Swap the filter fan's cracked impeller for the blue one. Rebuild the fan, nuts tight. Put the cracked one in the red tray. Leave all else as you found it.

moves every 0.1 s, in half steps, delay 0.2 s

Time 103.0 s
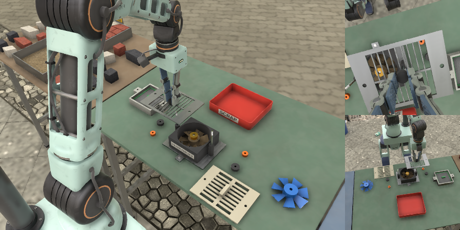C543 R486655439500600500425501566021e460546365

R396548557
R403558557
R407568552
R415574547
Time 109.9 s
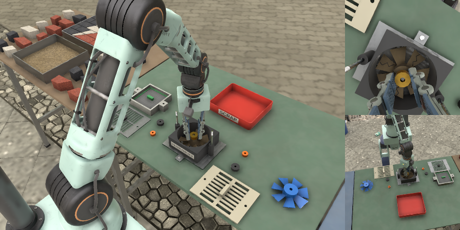C543 R506686427501600500401500483027e480555371

R501500498501382503500
R501500498499380502500
R501502498500380500500
R501502498500382500500
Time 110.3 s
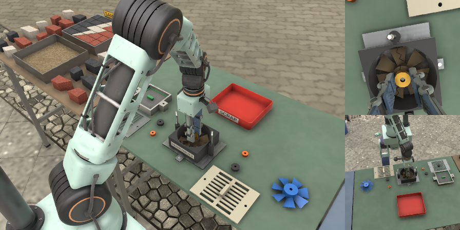C543 R506686428500600500451500413027e487557366

R499502497499382502500
R500502496499380502500
R500502496499388502500
R502502496499430502500
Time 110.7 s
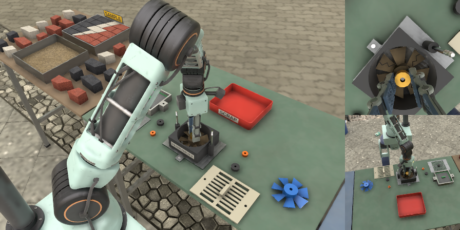C543 R506686428500600500538500407027e494560362

R502502494500476500500
R502502494500496500500
hold
hold
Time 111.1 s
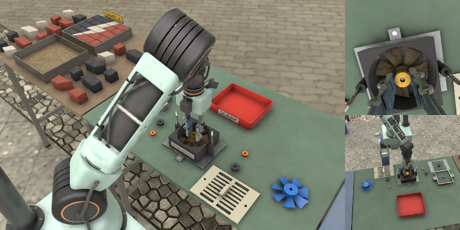C543 R506686428500600500580500440027e499562359

R500500500500500500500
hold
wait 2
R501500498500502500510
R501500498500500500508
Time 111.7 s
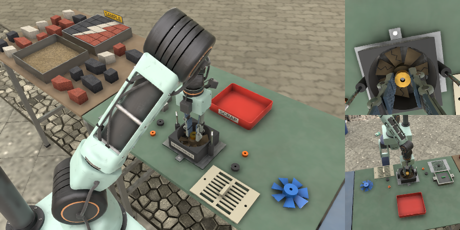C543 R506686428501600500581500441027e499562359

R500500500500500500500
hold
R500500500500504500500
R501500498499542502500
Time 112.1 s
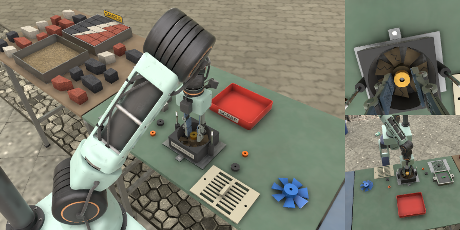C543 R506686428501600500580500441035e499562359

R499502497499590502500
R498500499500614500500
R498500499498618499500
R500500500498618499500
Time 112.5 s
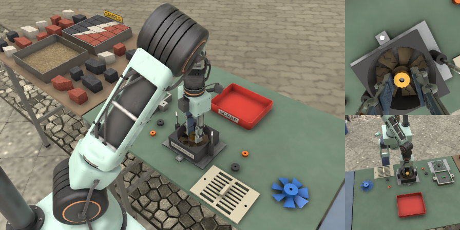C543 R506686428500600500547500412035e496561360

R502500501500620500500
R500498500500620500500
R500500500498620499500
R499500502498618499500
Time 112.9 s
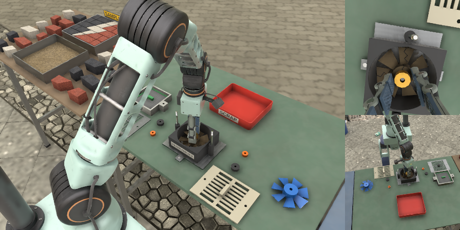C543 R506686427500600500460500408035e489557365

R499500502500618500500
R500500500500618500500
R500500500498618499500
R500500500498618499500
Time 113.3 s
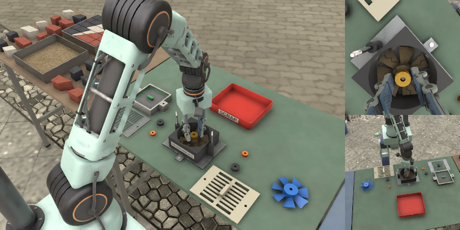C543 R506686428500600500404500474035e482556370

R500500500498618499500
R500500500500618500500
R499500502500618500500
R498500499498620499500
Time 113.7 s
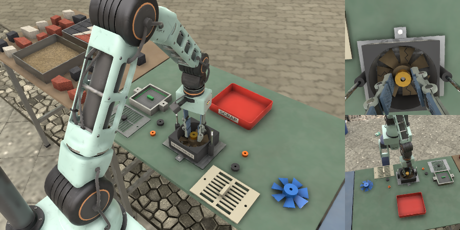C543 R507686428500600500419500558035e476555374

R500500500498620499500
R500500500501618498500
R500500500501618498500
R500500500500618500500
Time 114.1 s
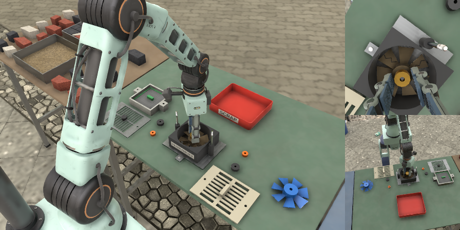C543 R506686428500600500496500600035e471555378

R499500502500620500500
R500500500500618500500
R500500500500620500500
R500500500500620500500e479504515
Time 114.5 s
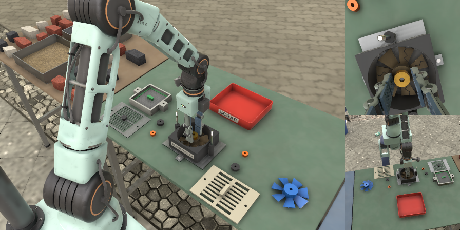C543 R506686428500600500575500566035e465555381

R499500502500620500500
R500500500498618499500
R500500500498616499500
R499500502500578500500
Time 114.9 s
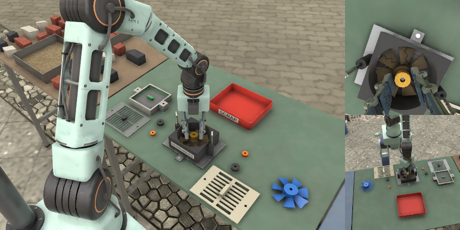C543 R506686427500600500598500482035e460556385

R500500500500532500500
hold
R500500500500500500500
R498500499500500500482
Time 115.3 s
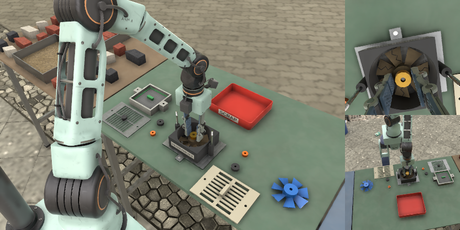C543 R507686428500600500580500440035e456557388

hold
hold
R499500502
hold
hold
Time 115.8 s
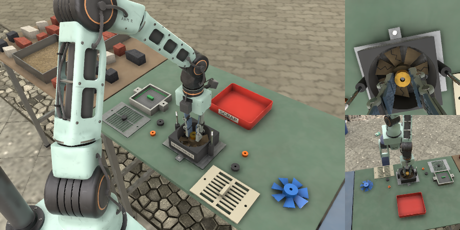C543 R506686427500600500580500439027e456557388

R499500502500496500500
R499500502500460500500
R499500502500412500500
R499500502500386500500
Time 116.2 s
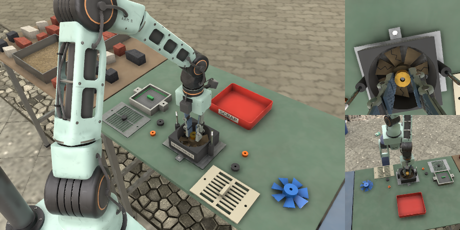C543 R506686427500600500580500440027e456557388

R500500500500380500500
R500500500502380501500
R500500500501380503500
R500500500499380502500
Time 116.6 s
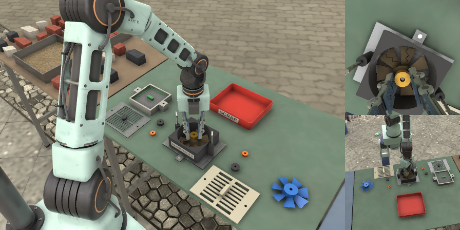C543 R506686427500600500599500511027e461555384

R500500500500382500500
R500500500499380502500
R502500501499380502500
R502500501499380502500
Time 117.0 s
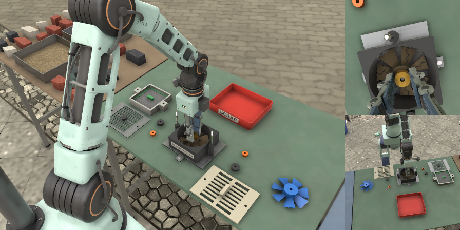C543 R506686427501600500553500585027e466554380

R502500501500382500500
R502500501500380500500
R502500501500382500500
R502500501500382500500
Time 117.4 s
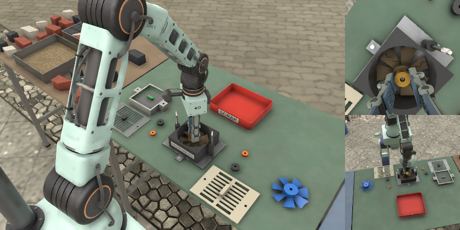C543 R506686427500600500466500594027e471554377

R502500501500380500500
R502500501499380502500
R502500501499380502500e534506480
R502500501502380501500
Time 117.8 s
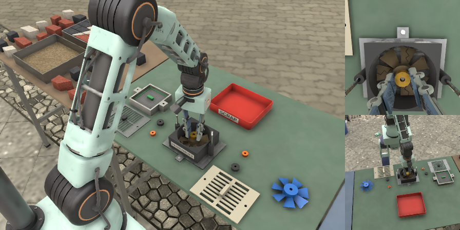C543 R506686427500600500405500532027e477555373

R500500500502380501500
R500500500501380503500
R501500498499382502500
R501500498500380500500
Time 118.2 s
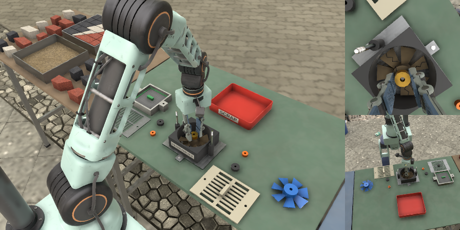C543 R506686428501600500416500446027e483556369

R501500498500380500500
R501500498499382502500
R501500498499382502500
R501500498500380500500
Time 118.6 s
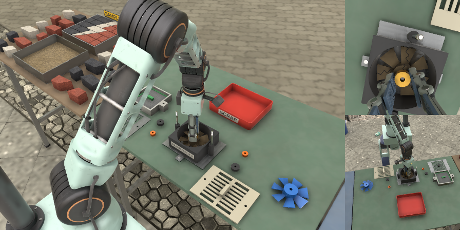C543 R506686428500600500490500401027e490558364

R501502498500384500500
R502500496499422502500
R502502496499468502500
R502502496500494500500
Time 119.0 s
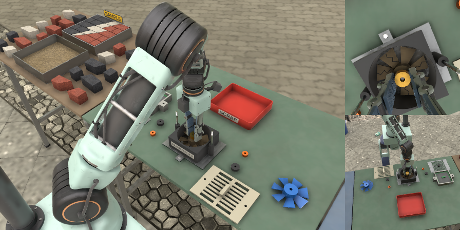C543 R506686428501600500571500429027e497561360

hold
R500500500500500500500
hold
hold
hold
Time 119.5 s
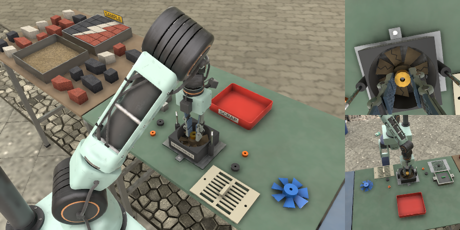C543 R506686428500600500581500441027e499562359

R500500500500502500510
R500500500500502500508
R500500500500500500500
hold
hold
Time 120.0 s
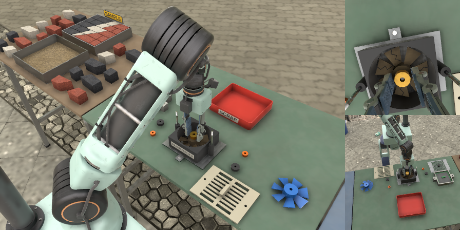C543 R506686428500600500580500440035e498562359

R500500500500532500500
R501502498500582500500
R501500498500612500500
R498500499500618500500
R500500500500618500500
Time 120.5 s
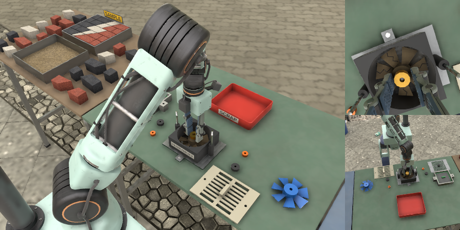C543 R506686428500600500560500420035e496561361

R500500500498620499500
R499500502498618499500
R499498502500618500500
R500500500500618500500
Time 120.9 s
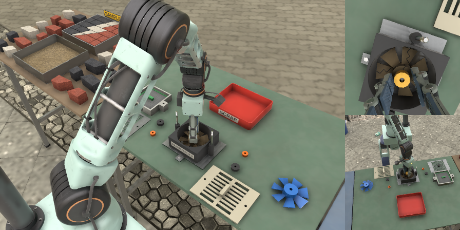C543 R506686427500600500475500403035e488557365

R500500500500618500500
R500500500498620499500
R498500499498618499500
R500500500500618500500
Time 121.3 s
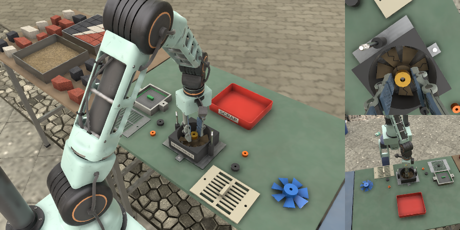C543 R506686428500600500409500459035e482555370

R500500500500620500500
R500500500500620500500
R499500502498620499500
R500500500498620499500
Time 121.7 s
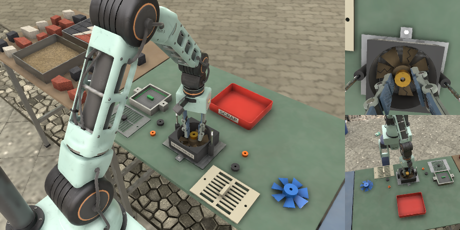C543 R506686427500600500411500545035e476554373

R500500500500620500500
R500500500500618500500
R500500500500618500500
R499500502500618500500
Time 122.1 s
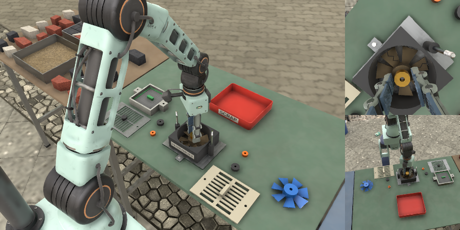C543 R506686428500600500481500598035e470554377

R500500500498618499500
R500500500498620499500
R499500502500620500500
R498500499500618500500
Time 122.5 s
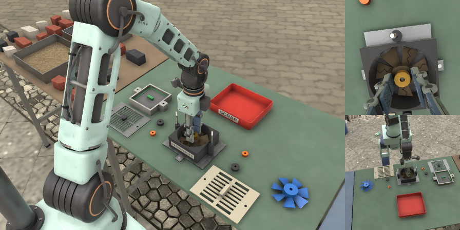C543 R506686428500600500564500577035e465555381

R500500500500618500500
R500500500498620499500
R500500500498618499500e475506518
R499500502501586498500
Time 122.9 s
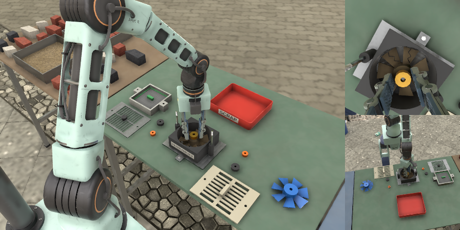C543 R506686428499600500600501498035e459556385

R500500500500540500500
R500500500500510500500
hold
R500500500500498500482
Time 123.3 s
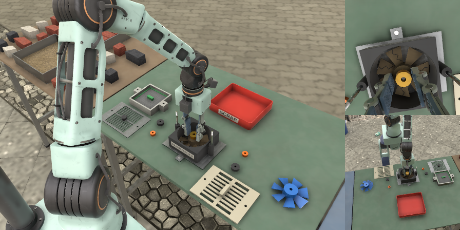C543 R506686428500600500580500440035e456557388

R500500500
hold
hold
hold
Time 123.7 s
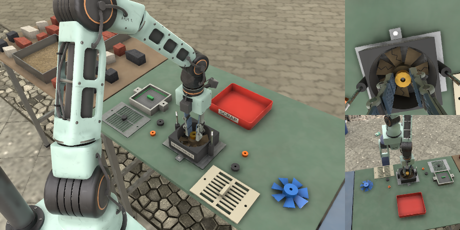C543 R507686427500600500580500440028e456557388

hold
hold
R497500501500470500500
R497500501500422500500
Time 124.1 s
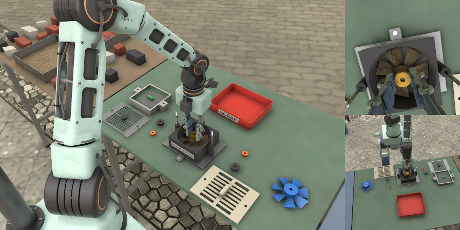C543 R507686427500600500580500440027e456557388

R497500501500392500500
R498500499500384500500
R498500499500384500500
R500500500500384500500
